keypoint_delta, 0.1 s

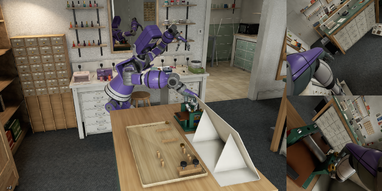R 288 582 1187, 11 93 -36, 95 0 30, 7, tips 14 32 124, 15 62 125, 7 45 63, -10 43 56. L 373 375 2082, 0 100 0, -100 0 -4, 96, tips 15 12 123, 21 -106 124, 4 -106 125, -13 -107 122. Base. Camera 1580, -1 37 93, 100 2 0

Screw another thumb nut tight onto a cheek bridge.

R500500502497500499505500501t500500500i500501500m500500500r500500500 L500500501 B500500500
